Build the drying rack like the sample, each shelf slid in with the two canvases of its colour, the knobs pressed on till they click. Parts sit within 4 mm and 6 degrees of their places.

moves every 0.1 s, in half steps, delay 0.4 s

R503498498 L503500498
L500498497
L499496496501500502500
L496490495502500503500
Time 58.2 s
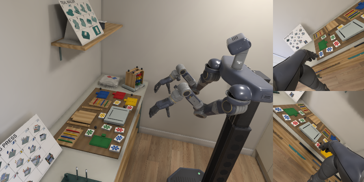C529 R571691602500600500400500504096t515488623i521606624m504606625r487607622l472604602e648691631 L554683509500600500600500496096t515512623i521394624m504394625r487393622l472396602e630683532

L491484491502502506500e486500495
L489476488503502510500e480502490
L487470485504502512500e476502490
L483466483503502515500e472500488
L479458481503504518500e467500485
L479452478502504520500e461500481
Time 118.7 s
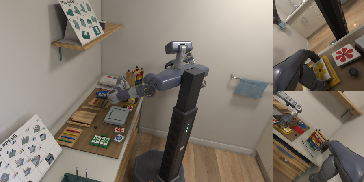C529 R605688720474597502404474511077t515501624i524593625m506593625r490540566l478539560e674699674 L510749648500600500401500515066t515494625i524414625m506414625r490458556l478458551e474699581

hold
Lt500501500i500498500m500496500r500500501l500500501
Lr500500503l500501503
Lm500499500r500501504
Lr500501507l501502505
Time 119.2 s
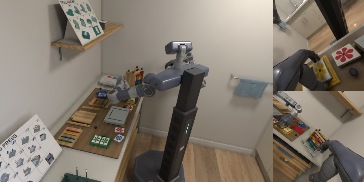C529 R605688720474597502404474511077t515501624i524593625m506593625r490540566l478539560e674699674 L510749648500600500401500515074t515498625i524409625m506409625r490458556l478458551e474699581

Ll500500503
Lr500501504l500500503
L500496497r500500502l500500502
L501478494r500500502e493486500
L498458484500502500500t500496500i500504500m500505500l501501502
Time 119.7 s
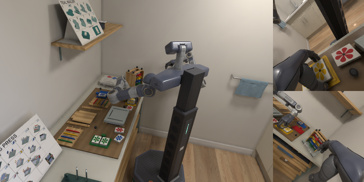C529 R605688720474597502404474511077t515501624i524593625m506593625r490540566l478539560e674699674 L510749648500600500401500515077t515499625i524408626m506407625r490459561l478460554e474699581

L495452452500506500500l501501502
L492460421502510499500t500496500i500504500m500505500
L490478408502510499500t500496500i500505500m500505500e491498423
L491496413500510500500t500496500
L493512436t500496500i500503500m500503500
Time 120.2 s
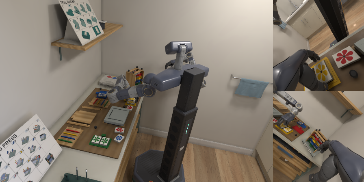C529 R605688720474597502404474511077t515501624i524593625m506593625r490540566l478539560e674699674 L510745646500600500401500516075t515498625i524409626m506408625r490460566l478460558e472697580

L496520464500504500500t500497500m500502500
L499514486m500501500
Lt500497500i500502500m500502500r500500499
Lt500499500i500501500m500500501r500501500
Lm500499500r500501500
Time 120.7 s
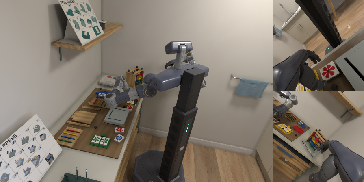C529 R605688720474597503404474511077t515501624i524593625m506593625r490540566l478539560e674699674 L508741625500600501403500524061t515491625i524416626m506416625r490460566l479461560e471698560

L500502497t500501500i500499500m500499500r500500501
L500514497r500499500
L500528497497500500500
L499532498
L499528498
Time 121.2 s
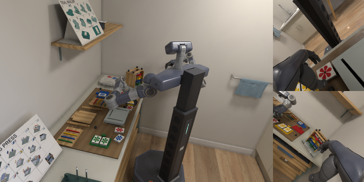C529 R605688720474597502404474511077t515501624i524593625m506593625r490540566l478539560e674699674 L508742624500600501403500525058t515489625i524417626m506416625r490460566l479461560e472698560

L500520497
L500514497t500496500i500504500m500504500
L499506498t500495500i500505500m500505500
L497500500i500505500m500505500
L497498500t500496500i500505500m500505500
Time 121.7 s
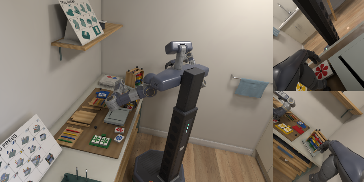C529 R605688720474597502404474511077t515501624i524593625m506593625r490540566l478539560e674699674 L508749624500600499403500525059t515490624i524416626m506416625r490460566l479461560e473701560

Lt500496500i500505500m500505500
Lt500501500i500505500m500505500
Lt500496499i500501499m500501499
L500492497t500489499i499503500m500502499r500500497l500500498
L500482497t501484498i499504499m500504499l501500497e493488500
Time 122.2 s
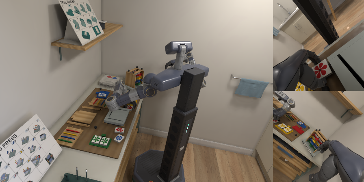C529 R605688720474597502404474511077t515501624i524593625m506593625r490540566l478539560e674699674 L507750624500600499403500525048t515486625i524423626m506423626r490460566l479461560e473702560

L499472498t501487498i499506499r500500497e491484501
L500470497t501487498i500508499m500508498r500500497l501499497e492486503
L502480499r500500497
L502492499r500500497l500500498
Lr500500497l500500498
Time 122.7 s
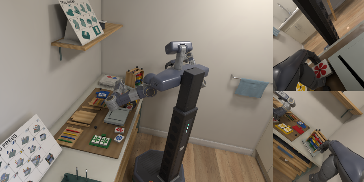C529 R605688720474597502404474511077t515501624i524593625m506593625r490540566l478539560e674699674 L507748624500600500403500525046t515484624i524423625m506423625r490460564l479461557e473701560

hold
L500496500r500499497l500499498
L495482511500492500500
L489468525500480500500
L480464547500464500500r499499499l500499499
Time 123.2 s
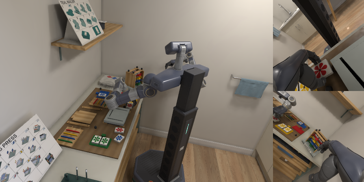C529 R605688720474597502404474511077t515501624i524593625m506593625r490540566l478539560e674699674 L507744624500600499403500525045t515484624i524424625m507423625r490460559l479460554e472699560

L473466564500452500500
L470472574502444499500e494486522
L469478577502442499500r500499499e495486521
L469482577500442500500e498490524
L468486578500442500500e499492526
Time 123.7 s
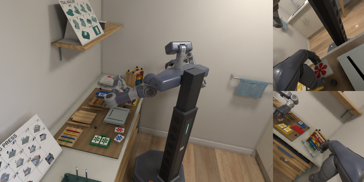C529 R605688720474597503404474511077t515501624i524593625m506593625r490540566l478539560e674699674 L504738632500600499400500505045t515484624i524424625m507423625r490458557l478459552e471697563

L468492578501442502500e499494526
L468496578501442502500e499494526
L468502578501440502500e500494527
L469506580503440500500e502494530
L468514578503442500500e505496534
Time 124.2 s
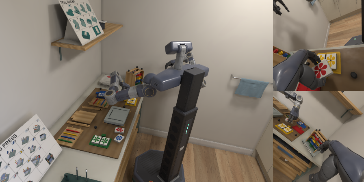C529 R605688720474597503404474511077t515501624i524593625m506593625r490540566l478539560e674699674 L494733656501600499415501448045t515484624i524424625m507423625r490458556l478458551e470694571

L468522575500442500500e507498537
L472530570500446500500e508500539
L476534562501454502500e510502537
L483534542501468502500e510506527
L489530523501482502500
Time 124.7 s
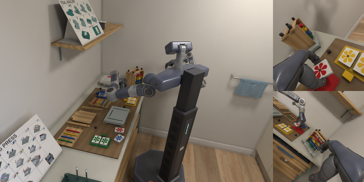C529 R605688720474597503404474511077t515501624i524593625m506593625r490540566l478539560e674699674 L486736678502600499455500411045t515484624i524424625m507423625r490458556l478458551e470692580

L496518508501492502500
hold
hold
L499500496501500502500
hold
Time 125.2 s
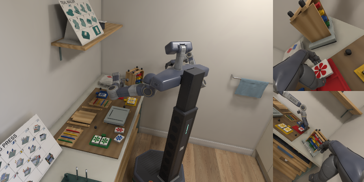C529 R605688720474597502404474511077t515501624i524593625m506593625r490540566l478539560e674699674 L481743689502600500479500402045t515484624i524424625m507423625r490458556l478458551e472693586

hold
L500512500
L500524500500498500500t502486498
L500522497
L500516497
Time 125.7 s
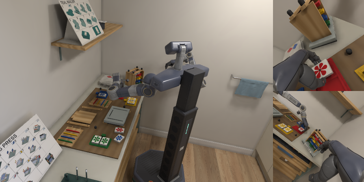C529 R605688720474597502404474511077t515501624i524593625m506593625r490540566l478539560e674699674 L481744689502600500480501402045t515484624i524424625m507423625r490458556l478458551e473694586

L500510497
L500506497t501490499i499506499m500505499
Lt500497500i500502500m500502500
Lt500501500i500499500m500499500
Lt500502500i500498500m500498500
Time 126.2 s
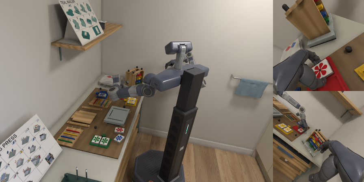C529 R605688720474597502404474511077t515501624i524593625m506593625r490540566l478539560e674699674 L481749689502600500481500402045t516484624i524424626m507424625r490458556l478458551e474696586

Lt500502500i500496500m500496500
Lt500503500i500495500m500495500
Lt499503500i500495500m500494500r500500503l500501502
Lt499502500m500494501r500501504l500502505
Li500499500r500502507l500501504
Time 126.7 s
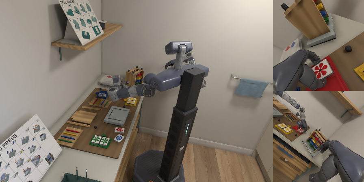C529 R605688720474597502404474511077t515501624i524593625m506593625r490540566l478539560e674699674 L481749689502600500481501402050t516487624i524422626m507422625r490458556l478458551e474696586

Lm499500500r500500504
Lm500501500r500500503l501500502
Lr500500502
Lm500501500r500500502l500500502
L500494497r500500502l500500502
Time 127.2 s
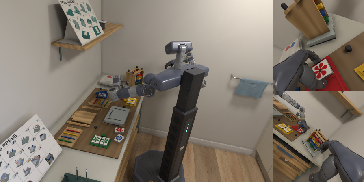C529 R605688720474597502404474511077t515501624i524593625m506593625r490540566l478539560e674699674 L481749689502600500481501402058t515490625i524417626m507415626r490459562l478460556e474696586

L500476497
L499456498r500501501
L500448497l501501501e489470505
L500450497
L500470497
hold
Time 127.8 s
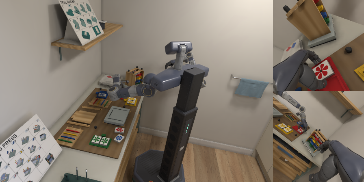C529 R605688720474597502404474511077t515501624i524593625m506593625r490540566l478539560e674699674 L481746689501600500481501402058t515490625i524417626m506417625r490459565l478460559e473696586

hold
hold
B499501504
B497504516
B495509533
B492513549
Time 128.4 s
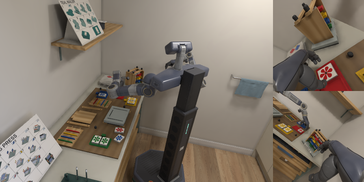C529 R605688720474597502404474511077t515501624i524593625m506593625r490540566l478539560e674699674 L481738689502600500481501402058t515490625i524417626m506417625r490460566l479461560e472691586

B490516560
L498498494 B489517565
B489517564
B490515558
B492513548
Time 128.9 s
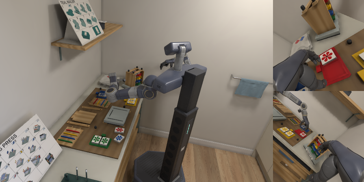C529 R584688714474597499403474498077t515501624i524593625m506593625r490540566l478539560e659699678 L466738667501600500495500400058t515490625i524417626m506417625r490460566l479461560e470691563

B494509534
B497504518
B499502510
B500505519
B498511536
